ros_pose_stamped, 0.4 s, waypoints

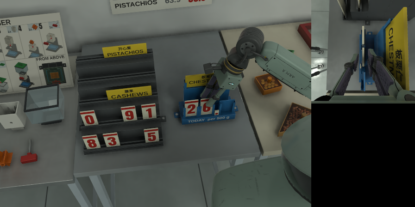R 649 48 116, 2 39 -92, 100 -4 0, 24. Base. Camera -4 275 945, 62 -4 -78, -14 -99 -5
pose: {position: {x: 0.6491, y: 0.0478, z: 0.1162}, orientation: {x: -0.706, y: -0.680, z: -0.145, w: 0.136}}
gripper: {position: 0.0240}
base: {forward: 0.0000, left: 0.0000, turn_left: 0.000}

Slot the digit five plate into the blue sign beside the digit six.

pose: {position: {x: 0.6491, y: 0.0478, z: 0.1312}, orientation: {x: -0.706, y: -0.680, z: -0.145, w: 0.136}}
